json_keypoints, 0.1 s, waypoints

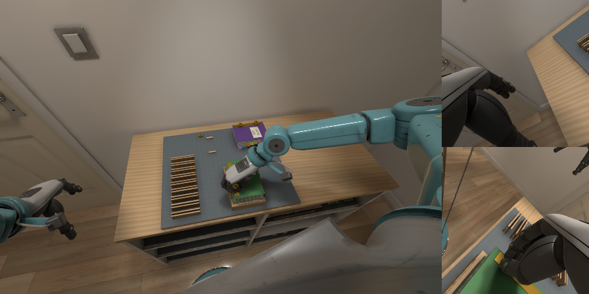R 347 -185 117, 0 0 -100, 15 99 0, 3, tips 23 41 122, 23 55 123, 6 62 125. L 400 237 236, 0 0 -100, -100 0 0, 96, tips 15 12 123, 21 -106 124, 4 -106 125. Base. Head -23 50. Camera 116 -30 664, 59 -25 -77, -39 -92 0
{"right": {"points": [347.6, -184.6, 237.4, 345.8, -195.9, 117.4, 349.1, -173.6, 117.4], "thumb": [22.6, 40.7, 122.3], "index": [22.8, 55.0, 123.3], "middle": [6.2, 61.6, 125.5]}, "left": {"points": [399.7, 237.3, 356.1, 341.5, 237.1, 236.2, 457.5, 237.1, 236.0], "thumb": [15.2, 12.0, 123.1], "index": [21.2, -105.7, 124.2], "middle": [4.1, -106.2, 125.3]}, "base": [0.0, 0.0, 0.000], "head": [-0.405, 0.880]}

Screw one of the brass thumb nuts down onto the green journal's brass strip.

{"right": {"points": [350.9, -187.0, 237.7, 349.6, -196.5, 117.7, 354.6, -177.2, 117.7], "thumb": [15.9, 44.5, 121.1], "index": [22.7, 54.4, 122.9], "middle": [5.8, 54.0, 122.7]}, "left": {"points": [400.5, 236.9, 355.3, 342.6, 236.9, 235.3, 458.6, 236.9, 235.3]}, "base": [-0.5, -0.2, 0.000], "head": [-0.389, 0.883]}
